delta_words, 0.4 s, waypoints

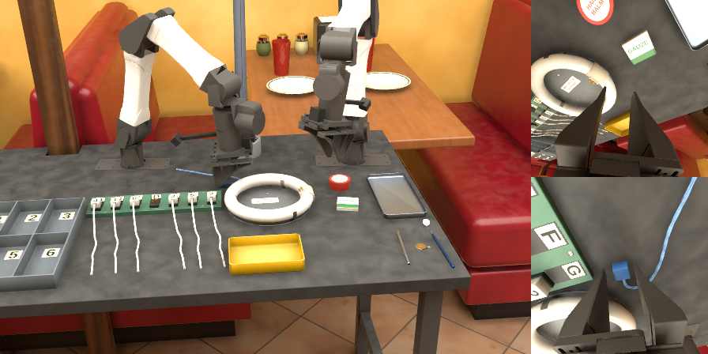R -138 705 1392, 9 99 10, -1 -10 99, 38. L 144 604 1298, -17 97 -15, 62 -1 -79, 34. Camera 730, -1 45 89, 100 3 0

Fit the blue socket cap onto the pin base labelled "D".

R right 6 down 9 near 1 tipright 2 L right 0 close 1
